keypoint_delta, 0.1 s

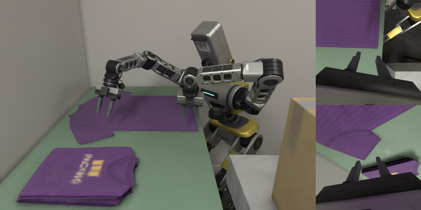R -255 454 1030, -26 92 -31, 93 14 -34, 45. L 137 471 1021, 5 95 30, 97 3 -23, 45. Base. Camera 1371, -1 38 92, 100 2 0

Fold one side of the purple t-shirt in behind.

R489512491490495505483494488 L504508506499498507498498503 B500500500
